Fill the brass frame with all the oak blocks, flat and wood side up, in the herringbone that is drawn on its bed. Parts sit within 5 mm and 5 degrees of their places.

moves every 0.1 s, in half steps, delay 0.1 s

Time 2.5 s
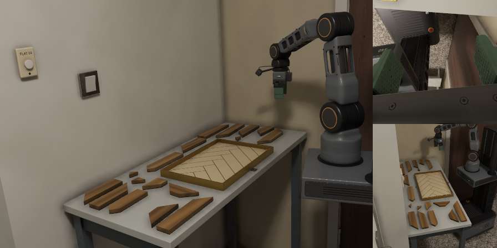C515 R597593671500600499536501593094e627517596

hold
R500494500
R500482500e500482500
R500464500e500464500
R500450500e500454500
R500448500e501456498
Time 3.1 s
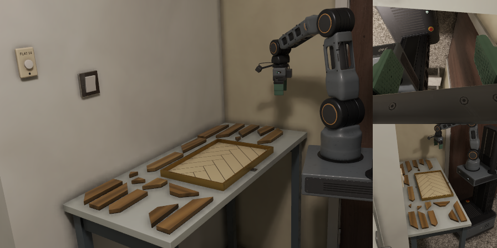C515 R597588671500600499536501593094e627514596

R500452500e501458498
R500456500e500458500
R500460500e500458500
R500466500e499458502
R500482500e499468504
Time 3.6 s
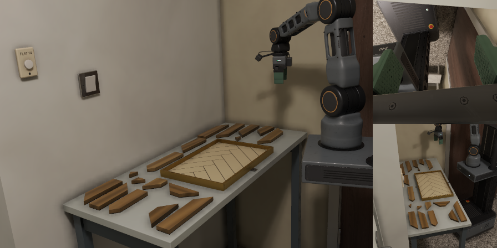C515 R597575671500600499536501593094e627502596

hold
hold
hold
hold
hold
B500500506
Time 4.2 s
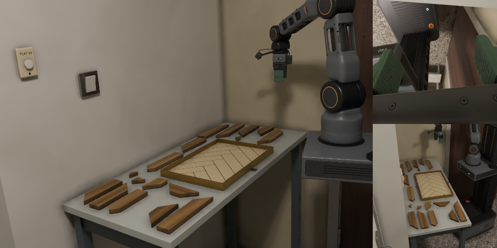C515 R597574671500600499536501593094e627498596

B500500518
R498500499 B501500536
B502500551
B502500562
B502500570
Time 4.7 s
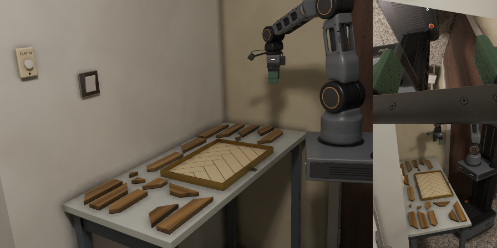C515 R587574665500600499525501597094e626498595

R498500499 B502500574
B502500575
B502500572
B501500566
B501500556
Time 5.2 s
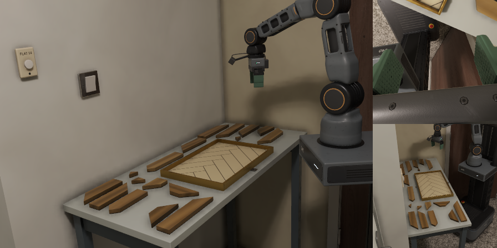C515 R566574647500600499499501600094e621498589

R502498501 B501500543
B501500527
B501500511
R502500501 B508500492
B522500473
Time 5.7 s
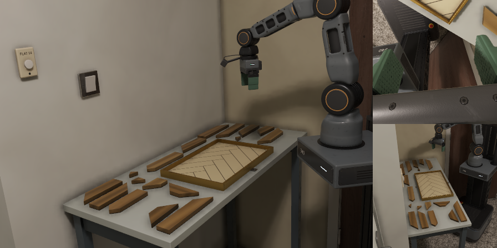C515 R558574638500600499488501599094e620498586

R497502503 B537498453
B548497440
B555497433
B556497435
B552497438
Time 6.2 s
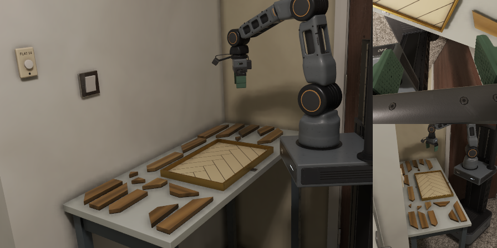C515 R549574653500600499507501600094e602498589

B543498448
B531499465
B515499483
hold
R503498497
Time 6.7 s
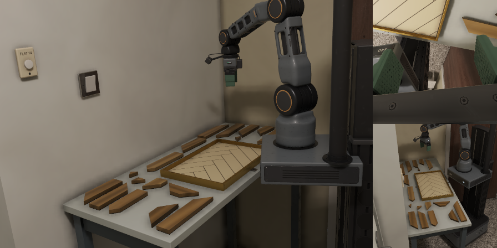C515 R543574665500600499521501598094e584498595

hold
hold
hold
hold
R488506492 B500500500
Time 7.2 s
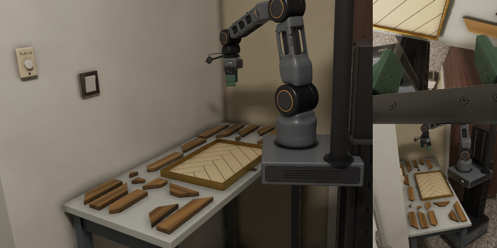C515 R543574664500600499520501598094e585498595

R476514485500498500460
R460526473500496500460
R446534464500494500460
R430542453500494500500
R422546446499494502460
